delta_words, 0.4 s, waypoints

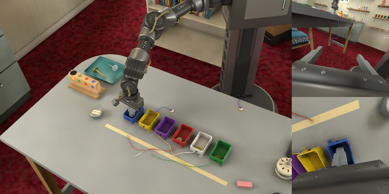R -165 1191 998, -7 100 -4, -79 -3 61, 0. L 674 1317 1088, -99 13 7, 7 3 100, 110. Camera 2062, -6 73 68, 100 8 0

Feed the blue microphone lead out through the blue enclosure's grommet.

R left 8 up 1 near 13 tipnear 3 cw 1 tipleft 2 open 20
